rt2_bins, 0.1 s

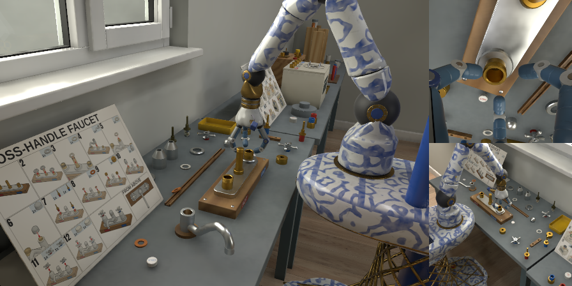R 417 -58 82, 0 0 -100, 100 -8 0, 52, tips 0 -34 136, 29 17 137, -31 16 137. Base. Camera 127 1008 556, 33 -86 -38, -93 -37 5

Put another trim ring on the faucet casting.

0 144 123 132 128 128 136 158 128 128 128 129 128 128 128 128 128 128 128 128
